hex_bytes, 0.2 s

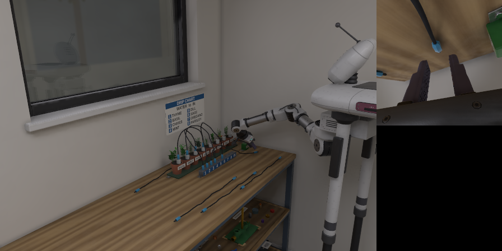R 410 744 1973, 55 75 35, -52 -1 85, 29. Base. Camera 1660, -1 28 96, 100 3 0

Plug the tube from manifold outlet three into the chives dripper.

8257F58F17DF7D07D1BD3800800800
